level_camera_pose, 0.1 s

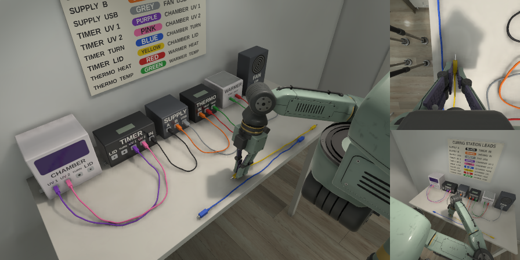R 122 618 557, -16 98 -13, -63 0 78, 9. Base. Camera 647, -2 63 77, 100 3 0
R530654389484598487437500578009 B500500500

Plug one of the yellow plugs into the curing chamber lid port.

R523647389483598489446500584000
